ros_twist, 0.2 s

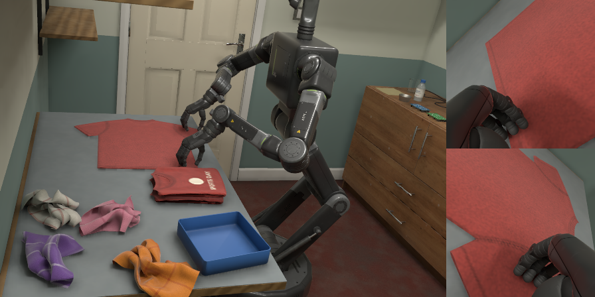R 357 -172 19, 0 1 -100, 100 -1 0, 38, tips 15 21 124, 21 73 125, 4 73 125, -12 74 122, -27 76 109. L 429 171 20, 0 0 -100, -100 1 0, 34, tips 15 -22 124, 21 -71 125, 4 -72 125, -12 -72 122, -28 -74 109. Base. Camera 777 1721 784, -26 -88 -40, -96 23 13

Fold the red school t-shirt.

right_twist: {linear: {x: 0.001, y: -0.001, z: -0.014}, angular: {x: 0.00, y: 0.00, z: 0.00}}
right_gripper: {position: 0.038}
right_thumb: {thumb_x: 0.000, thumb_y: 0.000, thumb_z: 0.000}
right_index: {index_x: 0.000, index_y: 0.000, index_z: 0.000}
right_middle: {middle_x: 0.000, middle_y: 0.000, middle_z: 0.000}
right_ring: {ring_x: 0.000, ring_y: 0.000, ring_z: 0.000}
right_little: {little_x: 0.000, little_y: 0.000, little_z: 0.000}
left_twist: {linear: {x: 0.000, y: 0.002, z: -0.014}, angular: {x: 0.00, y: 0.00, z: 0.00}}
left_gripper: {position: 0.034}
left_thumb: {thumb_x: 0.000, thumb_y: 0.000, thumb_z: 0.000}
left_index: {index_x: 0.000, index_y: 0.000, index_z: 0.000}
left_middle: {middle_x: 0.000, middle_y: 0.000, middle_z: 0.000}
left_ring: {ring_x: 0.000, ring_y: 0.000, ring_z: 0.000}
left_little: {little_x: 0.000, little_y: 0.000, little_z: 0.000}
cmd_vel: {linear: {x: 0.000, y: 0.000}, angular: {z: 0.00}}
